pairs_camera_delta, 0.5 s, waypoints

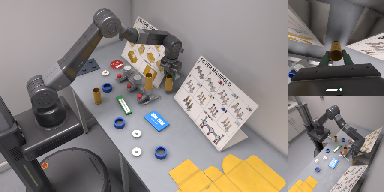R 148 -108 1459, 0 70 71, 81 42 -41, 41. Base. Camera 1087, 0 -70 -71

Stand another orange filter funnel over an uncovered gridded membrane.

position x=-89 y=-58 z=-31 rotation rx=-0.3 ry=-11.4 rz=-11.4 grip=-5 | base forward=+0 left=+0 turn_left=+0.0
